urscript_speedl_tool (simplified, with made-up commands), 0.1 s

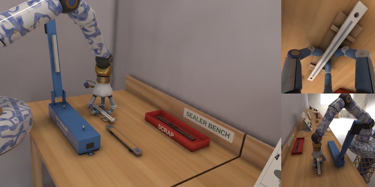R -137 483 1055, 0 100 0, 82 0 57, 34, tips 0 -25 133, 22 13 133, -22 12 133. Base. Camera 490, 3 33 94, 100 -9 0

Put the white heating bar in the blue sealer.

speedl(in_tool([0.000, 0.000, 0.000, 0.00, 0.00, 0.00]), a=5)
rq_move(214)
set_thumb([0.000, -0.003, -0.010])
set_index([0.000, 0.000, 0.000])
set_middle([0.000, 0.000, 0.000])
set_base([0.000, 0.000, 0.00])
